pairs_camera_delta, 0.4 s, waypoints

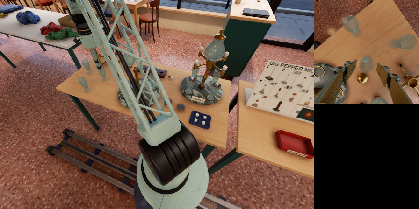R -439 -297 986, 0 62 78, -38 -72 58, 78. Base. Camera 727, 0 -62 -78

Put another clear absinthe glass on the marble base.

position x=+0 y=+14 z=+18 rotation rx=+0.1 ry=-0.1 rz=+0.0
